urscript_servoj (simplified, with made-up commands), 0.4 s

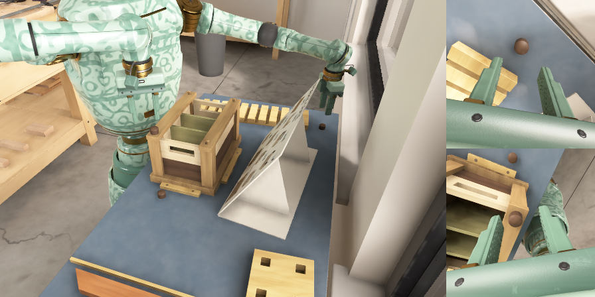R joints 124 40 -102 121 -103 102 73, 401 -148 250, 0 0 -100, -45 -89 0, 44. L joints 72 54 -55 61 107 -114 -84, 553 498 90, -1 1 -100, 84 -54 -1, 44. Torso joints 297. Base. Camera 1066 -485 682, -59 54 -60, 67 74 0
right: servoj([2.1625, 0.7050, -1.7870, 2.1036, -1.7973, 1.7761, 1.2663])
right: rq_move(152)
left: servoj([1.2489, 0.9339, -0.9638, 1.0618, 1.8702, -1.9839, -1.4587])
left: rq_move(153)
set_torso([0.297])
set_base([0.000, 0.000, 0.0000])

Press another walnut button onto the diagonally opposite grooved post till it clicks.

right: servoj([2.1004, 0.8568, -1.9148, 1.9852, -1.8943, 1.7207, 1.0168])
left: servoj([1.2293, 0.9278, -0.9604, 1.0459, 1.8445, -1.9438, -1.4586])
